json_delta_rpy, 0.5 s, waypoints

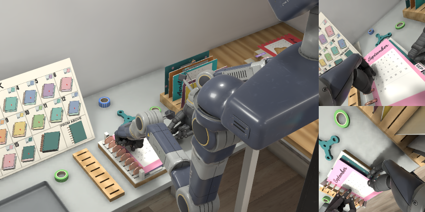R 517 7 861, 1 92 -40, 1 -40 -92, 2, tips 14 39 124, 24 56 126, 6 56 125, -10 43 56, -22 41 51. L 538 138 849, 1 0 -100, -100 0 -1, 0, tips 21 -44 80, 18 -46 124, 6 -44 75, -10 -40 66, -22 -38 60. Base. Camera -526 851 2049, 62 -48 -62, -59 -81 3

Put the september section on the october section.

{"right": {"position": {"x": 1.3, "y": -37.3, "z": 89.0}, "rotation": {"roll": -16.1, "pitch": -1.2, "yaw": 25.4}, "grip": 0.04, "thumb": {"thumb_x": 0.5, "thumb_y": -1.4, "thumb_z": 0.0}, "index": {"index_x": -0.1, "index_y": 0.3, "index_z": -0.1}, "middle": {"middle_x": 0.0, "middle_y": -0.3, "middle_z": -0.2}, "ring": {"ring_x": 0.0, "ring_y": -1.3, "ring_z": 5.7}, "little": {"little_x": 0.0, "little_y": -1.6, "little_z": 4.7}}, "left": {"position": {"x": -0.8, "y": 0.3, "z": 4.3}, "rotation": {"roll": 0.0, "pitch": 0.4, "yaw": -0.4}, "thumb": {"thumb_x": 0.0, "thumb_y": -0.1, "thumb_z": -0.4}, "index": {"index_x": -0.8, "index_y": -3.2, "index_z": 1.1}, "middle": {"middle_x": 0.0, "middle_y": 0.2, "middle_z": 0.3}, "ring": {"ring_x": -0.2, "ring_y": -0.2, "ring_z": 0.1}, "little": {"little_x": 0.3, "little_y": -0.8, "little_z": -0.2}}}
